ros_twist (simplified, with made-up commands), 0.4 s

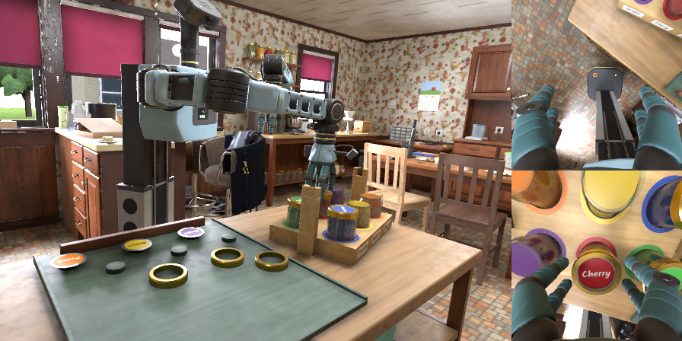R 526 -131 113, 0 0 -100, -19 -98 0, 75, tips 18 -46 131, 19 46 131, -19 46 131, -19 -46 131. L 320 103 259, 0 0 -100, 0 -100 0, 112, tips 19 66 131, 19 -66 131, -19 -66 131, -19 66 131. Base. Camera 587 -1066 340, -25 95 -19, 96 27 5

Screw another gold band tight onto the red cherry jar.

right_twist: {linear: {x: 0.000, y: 0.000, z: -0.001}, angular: {x: 0.00, y: 0.00, z: 0.03}}
right_gripper: {position: 0.060}
right_thumb: {thumb_x: 0.000, thumb_y: 0.033, thumb_z: 0.000}
right_index: {index_x: 0.000, index_y: -0.030, index_z: 0.000}
right_middle: {middle_x: 0.000, middle_y: -0.030, middle_z: 0.000}
right_ring: {ring_x: 0.000, ring_y: 0.030, ring_z: 0.000}
left_twist: {linear: {x: 0.000, y: 0.000, z: 0.000}, angular: {x: 0.00, y: 0.00, z: 0.00}}
left_gripper: {position: 0.112}
left_thumb: {thumb_x: 0.000, thumb_y: 0.000, thumb_z: 0.000}
left_index: {index_x: 0.000, index_y: 0.000, index_z: 0.000}
left_middle: {middle_x: 0.000, middle_y: 0.000, middle_z: 0.000}
left_ring: {ring_x: 0.000, ring_y: 0.000, ring_z: 0.000}
cmd_vel: {linear: {x: 0.000, y: 0.000}, angular: {z: 0.000}}
